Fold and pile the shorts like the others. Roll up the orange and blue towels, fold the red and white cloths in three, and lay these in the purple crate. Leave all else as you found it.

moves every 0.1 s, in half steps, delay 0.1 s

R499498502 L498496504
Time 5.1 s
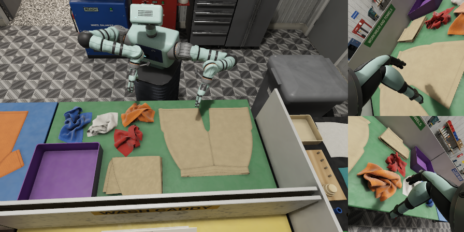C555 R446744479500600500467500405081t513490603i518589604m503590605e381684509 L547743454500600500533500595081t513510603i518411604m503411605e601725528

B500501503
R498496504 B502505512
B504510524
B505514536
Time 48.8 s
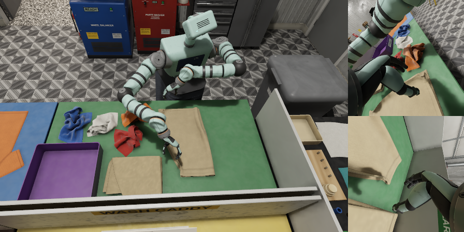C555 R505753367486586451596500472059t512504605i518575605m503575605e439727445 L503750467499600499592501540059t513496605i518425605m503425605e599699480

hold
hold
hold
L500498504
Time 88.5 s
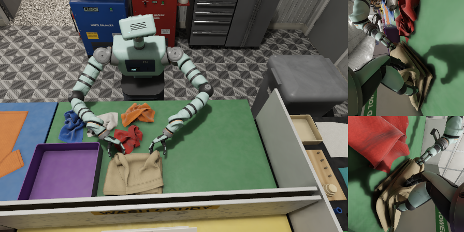C555 R430771373505570428600500507050t513508605i518571605m503570605e360751457 L489770377504569428600500506050t513492605i518430605m504429605e556732465

R494494504t500498500i500501500m500502500 L505494504t500501500i500498500m500499500
R492488512 L506488511503500499500
R490482522502500501500t500497500i500503500m500503500 L509482522t500503500i500497500m500497500
R489476528 L511476529502500501500
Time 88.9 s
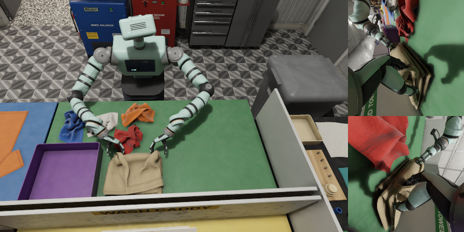C555 R429770374505570428600500507052t513507605i518572606m503572605e358750457 L490770378505570429600500506052t513493605i518428605m504428605e558731466

R490472531504500500500t500497500i500503500m500503500 L511472532504500502500t500503500i500498500m500497500
R489468532507500499500 L514468535506500501500t500503500i500498500
R491464533511500501500 L514464535511500501500t500502500i500498500
R493462534514500502500 L512462535515500501500
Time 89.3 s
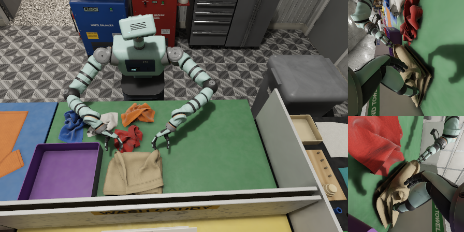C555 R426764380505572431600500507058t513504605i518575606m503575605e353747459 L493765385504572430600500506058t513496605i518426606m503425605e563727470

R494458532517500501500 L511458534517500501500
R494456532518500500500 L511456534520500500500
R495456533520500500500 L511454534520500500500
R496456531519500502500 L511456532517500501500
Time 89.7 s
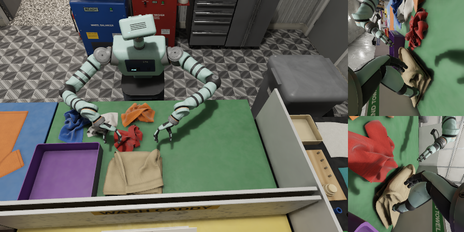C555 R425756388504580440600500506059t513504605i518575606m503575605e349739459 L496756393504580440600500506059t513497605i518425606m503425605e566720472

R496456527517500501500 L511458529517500501500
R497458525515498501500 L508458526517500501500
R498460523515498501500 L504460524515500501500
R500466520513500500500 L504466520513500500500
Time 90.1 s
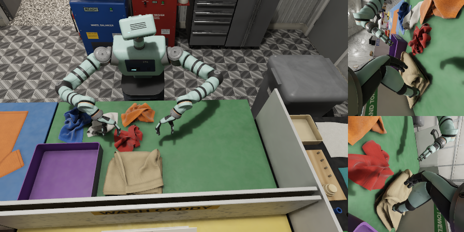C555 R424748394503587451600500507059t513504605i518575606m503575605e348731458 L498748399503587451600500507059t513497605i518425606m503425605e568714474

R499472515511500501500 L504472515511500501500
R499482511506500501500 L502482510506500501500
hold
hold
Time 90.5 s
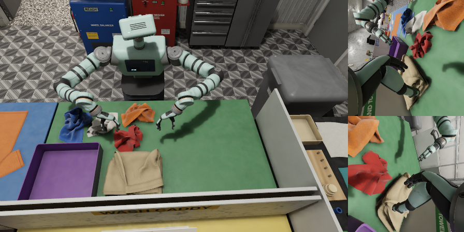C555 R424742397503591458600500507059t513504605i518575606m503575605e348726457 L499742402503591458600500507059t513497605i518425606m503425605e568710475

hold
hold
hold
R499498502
L499498502
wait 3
R511498492t500501500m500499500 L489498490t500499500m500501500
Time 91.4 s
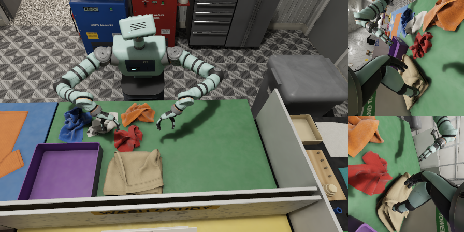C555 R424742397503591458600500507059t513504605i518575606m503575605e348726457 L498743402503591458600500507059t513497605i518425606m503425605e568710475

R520498481t500508500i500495500m500497500 L474498479t500491500i500505500m500503500
R526500473502500501500t500504500i500496500m500496500 L467500471t500496500i500504500
R529502472t500508500i500494500m500496500 L463502470503500499500t500491500i500506500m500504500
R532504471t500500499i500499500m500498500 L462502469t500500499i500501500m500502500
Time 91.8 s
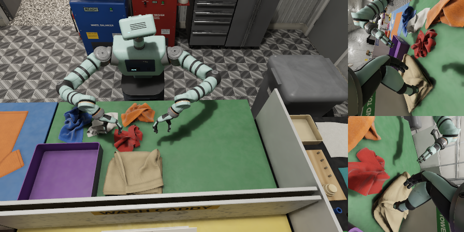C555 R428743392503591459600500507051t513508605i518571606m503572605e353726453 L493743397503591459600500506051t513492605i518428606m503427605e564711470

R532506471501500498500t500503500i500495500m500495500 L460502468t500497500i500503500m500502500
R532508469t500503500m500495500 L459506465t501485498i500511499m500507499
R532510469500500500500t500504500i500495500m500495500 L459510465500500500500t500496500i500504500m500505500
R532512469502500501500t500504500i500495500m500495500 L461512466t500497500i500505500m500505500e447508466
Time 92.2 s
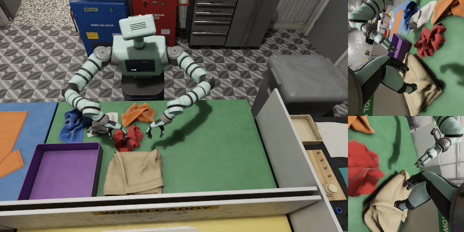C555 R436745385503592460600500507042t513512605i518566606m503567605e362727448 L484745389503592460600500506035t513482604i518436605m504433605e554713462

R530516470t500504500i500494500m500495500 L463514467500500500500t499499500i500504500m500505500e449508472
R525520474t500504500i500494500m500495500 L465516470i500505500m500505500
R524520478500502500500t500506500i500494500m500495500 L470520475502500501500t500497500i500505500m500505500
R520520481t500504500i500494500m500495500 L475520477t500497500i500505500m500505500
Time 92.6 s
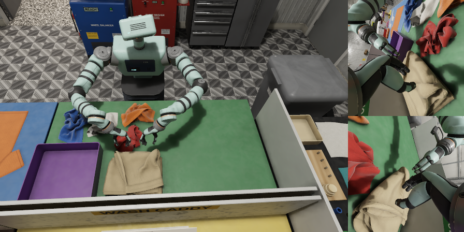C555 R442750378503592461600500507031t513517605i518560606m503561605e371728445 L476749381503592461600500506029t513481604i518440605m504439605e544714456

R517522482500500500500t500506500i500494500m500493500 L478522481t500495500i500505500m500505500
R511524485502500501500t500505500i500494500m500495500 L484522483500498500500t500497500i500505500m500505500
R507526490t500505500i500495500m500495500 L489524486t500497500i500505500m500505500
R504526495t500505500m500495500 L494524493500500500500t500497500i500505500m500505500
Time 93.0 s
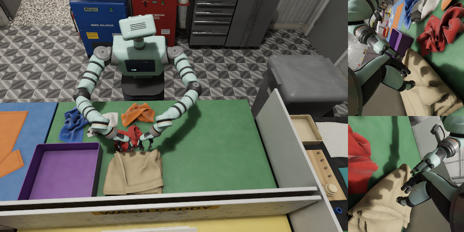C555 R445756374502593463600500507018t513523605i518552606m503554605e378730443 L472755376503593462600500507019t513477604i518447605m504445605e536718452

R501526498t500505500 L497526496t500497500i500503500m500505500
R500530500t500506498i500495498m500498499 L499530497500500500500t500497500
R500532500t501512496i499491497m500496498 L501532498t500496500
R498532499t500501500i500501500m500499500 L501534498t500495499i500504499m500502499
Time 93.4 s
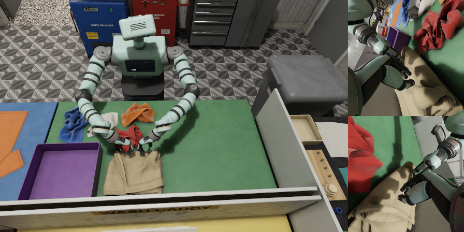C555 R446763373502593463600500507006t513530604i518547605m504550605e380733443 L471762375503593463600500506011t513474604i518450605m504450605e533722452

R498532499m500501501 L500534500t501489496i500508497m500504498
R499528502 L501532503t500499500i500501500m500501500
R501522503 L501524503t500497500i500502500m500501500
R501510503 L500512504t500495499i500503499m500502500
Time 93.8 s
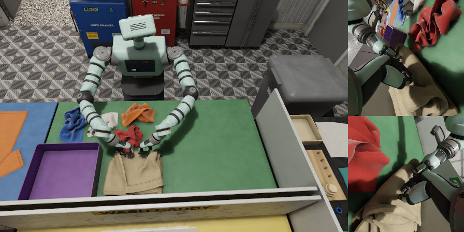C555 R445770372502593462600500507007t513530604i518549605m503550605e381737444 L472770374503593463600500506002t513468603i518454604m504452604e532726452

L500502504
Lt500498499i500502499
Lt500501500i500500501
Lt500502501i500499501m500499501
Lt500503501
R496498503 L504496502
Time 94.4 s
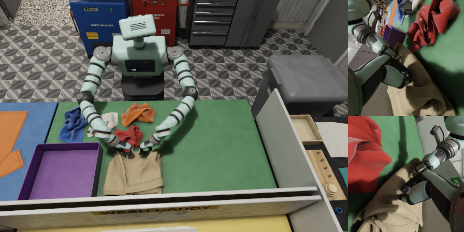C555 R445771372502593462600500507008t513530604i518550605m503550605e381738444 L472771374503593463600500506000t513466603i518456605m504454604e532728452

R490498502 L510496502t500502501
R486496502 L516498503i500499500
R481496502 L520498505
R479498501 L522496504e508498502
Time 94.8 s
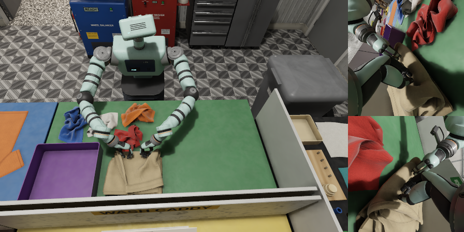C555 R444771372502593462600500507008t513530604i518550605m503550605e380738445 L474771374503593463600500507001t513468604i518455605m504454605e533728452

R478498501 L525496503t500501500e509498504
R476498500 L527498504e509502504
R476498500 L529498505
R473498501 L531498504
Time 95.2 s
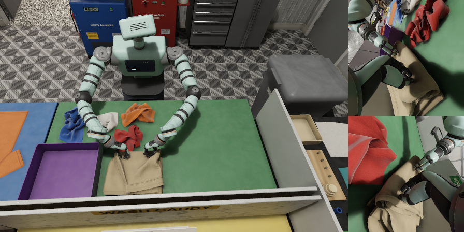C555 R439772371502593462600500507008t513530604i518550605m503550605e377739445 L479771374503593463600500507002t513468604i518454605m504454605e537727453

R471496500 L531498504
R471498500 L531498504
R473498501 L530498503
R473498501 L530498503
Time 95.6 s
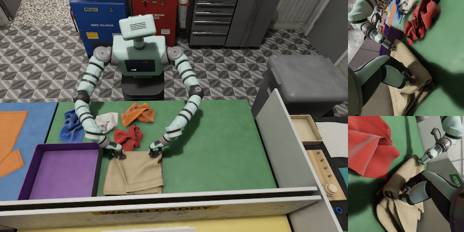C555 R433772371502593462600500507008t513530604i518550605m503550605e374739446 L485772374503593463600500507002t513468604i518454605m504454605e541728455

R473498501 L531498504
R474498499 L530498503
R476496500 L528498502
R476496500 L525498503
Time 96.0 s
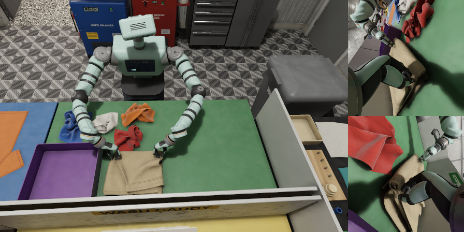C555 R427772370502593462600500507008t513530604i518550605m503550605e371739447 L492772374502593463600500506002t513469604i518454605m504453605e544728457

R478498501 L522498504
R482498500 L521498503t500502501i500496501m500497500
R484498501 L519498502
R488498501 L514496504i500497500
